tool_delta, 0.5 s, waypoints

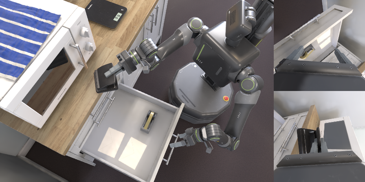R -115 751 419, -83 25 -50, -26 -97 -5, 9. L 228 1088 204, -70 71 -6, -57 -62 -54, 110. Camera 1276, 1 91 42, 100 -1 0

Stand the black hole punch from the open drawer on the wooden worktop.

R489499503500501500491 L500500500
